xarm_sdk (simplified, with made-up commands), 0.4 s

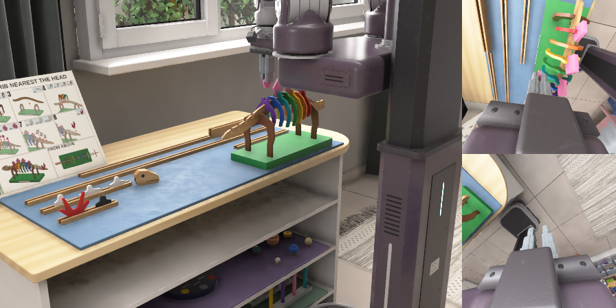R 145 -440 1008, 0 0 -100, -47 -88 0, 16. L 386 -76 965, 2 -2 -100, -100 0 -2, 5. Base. Camera -695 1192 1280, 66 -68 -31, -72 -69 -2
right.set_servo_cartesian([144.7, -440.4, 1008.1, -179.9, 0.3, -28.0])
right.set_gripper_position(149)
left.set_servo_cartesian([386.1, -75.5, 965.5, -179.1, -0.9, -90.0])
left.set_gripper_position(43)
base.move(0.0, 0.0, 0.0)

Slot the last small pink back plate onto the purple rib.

right.set_servo_cartesian([144.1, -440.3, 1008.3, -180.0, 0.2, -28.0])
left.set_servo_cartesian([335.4, -11.8, 994.6, -180.4, -0.1, -90.1])
left.set_gripper_position(0)
base.move(0.0, 0.2, 0.0)
